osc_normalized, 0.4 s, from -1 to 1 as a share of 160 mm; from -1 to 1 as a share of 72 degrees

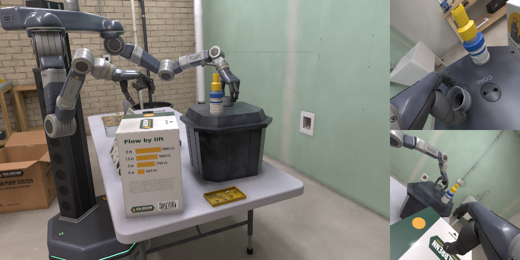R 420 -141 935, 30 29 -91, 66 63 42, 67, tips 15 6 125, 24 88 125, 7 87 125, -10 40 66, -21 39 59. L 657 271 858, 0 0 -100, -76 65 0, 64, tips 15 -7 124, 24 -85 125, 6 -86 126, -10 -41 61, -22 -40 55. Base. Camera 978 -1086 1107, -33 90 -28, 94 34 -4

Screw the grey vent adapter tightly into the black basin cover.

[-0.001, 0.002, 0.001, 0.000, 0.000, 0.000, -0.40, 0.000, 0.000, 0.000, 0.000, 0.000, 0.000, 0.000, 0.000, 0.000, 0.000, 0.000, 0.000, 0.000, 0.000, 0.000, -0.002, -0.003, -0.002, 0.000, 0.002, 0.361, -0.33, 0.000, 0.000, 0.000, -0.006, -0.004, 0.000, 0.000, 0.000, 0.000, 0.001, 0.002, 0.017, 0.005, 0.006, 0.019, 0.000, 0.000, 0.000]
